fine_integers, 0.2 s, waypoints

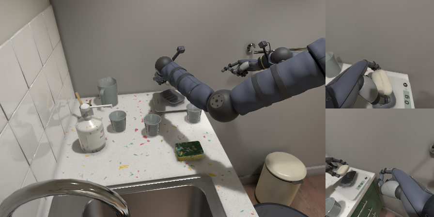R 499 -33 136, 32 63 -71, 89 -45 -1, 0, tips 33 78 95, 29 110 121, 5 40 64, -10 38 59, -22 38 55. L 687 170 118, -7 -57 -82, -99 10 1, 80, tips 15 -1 124, 23 -95 126, 7 -96 125, -10 -43 56, -22 -42 50. Camera 9 872 638, 60 -57 -57, -69 -72 -1
49920,-3319,13600,-21998,-13444,-9097,0,3277,7779,9473,2853,11012,12146,550,4025,6432,-970,3795,5861,-2190,3763,5461,68727,17034,11779,17653,-19486,5470,7965,1516,-111,12429,2344,-9543,12552,667,-9609,12516,-1035,-4286,5575,-2202,-4197,5048

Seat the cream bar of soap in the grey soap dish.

49888,-3311,13615,-21992,-13448,-9101,0,3276,7773,9470,2842,10953,12157,553,3982,6428,-974,3799,5854,-2170,3771,5456,68689,17002,8673,17571,-19605,5469,6474,1589,-2007,12466,2257,-8548,12652,672,-8587,12498,-1057,-4314,5568,-2147,-4154,5064
